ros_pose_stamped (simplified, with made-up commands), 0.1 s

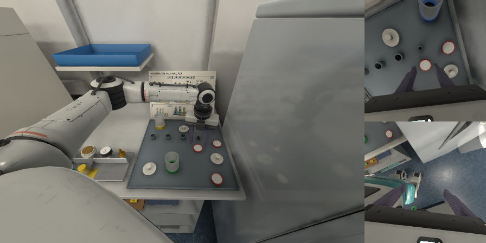R 161 -243 1179, 0 0 -100, 0 -100 0, 128. L 511 178 917, 0 0 -100, 29 -96 0, 59. Base. Head 31 40. Camera 142 44 1372, 65 40 -64, 52 -85 0
right_pose: {position: {x: 0.1607, y: -0.2432, z: 1.1791}, orientation: {x: -1.000, y: 0.001, z: -0.001, w: 0.000}}
right_gripper: {position: 0.1280}
left_pose: {position: {x: 0.5112, y: 0.1778, z: 0.9170}, orientation: {x: 0.989, y: 0.146, z: 0.001, w: 0.000}}
left_gripper: {position: 0.0594}
base: {forward: 0.0000, left: 0.0000, turn_left: 0.000}
head: {pan: 0.549, tilt: 0.699}

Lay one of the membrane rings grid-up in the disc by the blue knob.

right_pose: {position: {x: 0.1607, y: -0.2432, z: 1.1790}, orientation: {x: -1.000, y: 0.001, z: -0.001, w: 0.000}}
left_pose: {position: {x: 0.5112, y: 0.1780, z: 0.9124}, orientation: {x: 0.989, y: 0.147, z: 0.001, w: 0.000}}
